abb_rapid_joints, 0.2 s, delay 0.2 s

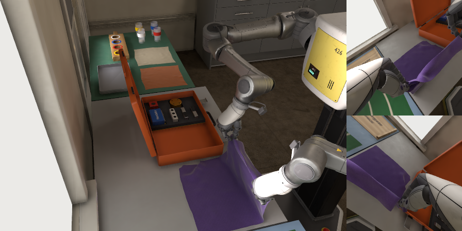R joints 82 27 -83 117 65 -92 105, 503 61 167, -34 -9 -94, 94 0 -34, 0, tips 18 47 135, 17 62 135, 7 49 68, -11 46 61. L joints 26 79 -34 127 75 -66 41, 505 337 158, -34 -14 -93, -92 26 30, 0, tips 18 -47 133, 18 -58 136, 7 -48 68, -11 -47 60. Torso joints 763. Base. Camera 943 821 938, -20 -76 -62, -97 25 0
T_ROB_R: MoveAbsJ [81.5,26.8,-82.5,117.2,64.9,-91.8,105.0], vmax, fine, tool0;
T_ROB_R: g_MoveTo 0.0;
T_ROB_R: Set_thumb [17.9,46.9,134.5];
T_ROB_R: Set_index [17.2,62.2,134.9];
T_ROB_R: Set_middle [7.4,48.8,68.0];
T_ROB_R: Set_ring [-11.0,46.2,60.5];
T_ROB_L: MoveAbsJ [26.0,78.6,-33.7,127.4,74.8,-65.7,41.5], vmax, fine, tool0;
T_ROB_L: g_MoveTo 0.0;
T_ROB_L: Set_thumb [18.1,-47.4,133.4];
T_ROB_L: Set_index [18.1,-57.5,136.2];
T_ROB_L: Set_middle [6.8,-48.4,67.7];
T_ROB_L: Set_ring [-10.6,-46.9,60.3];
Set_torso [762.8];
Set_base [0.0,0.0,0.0];

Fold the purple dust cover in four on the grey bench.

T_ROB_R: MoveAbsJ [76.8,24.5,-88.3,117.5,57.6,-89.6,108.6], vmax, fine, tool0;
T_ROB_R: Set_thumb [23.9,88.8,109.3];
T_ROB_R: Set_index [26.0,23.3,111.4];
T_ROB_R: Set_ring [-11.0,45.6,60.8];
T_ROB_L: MoveAbsJ [18.7,75.8,-36.9,127.2,65.5,-60.6,41.6], vmax, fine, tool0;
T_ROB_L: g_MoveTo 0.3;
T_ROB_L: Set_thumb [23.1,-85.2,110.5];
T_ROB_L: Set_index [27.1,-12.6,107.9];
T_ROB_L: Set_middle [6.8,-48.4,68.0];
T_ROB_L: Set_ring [-10.6,-46.3,60.4];
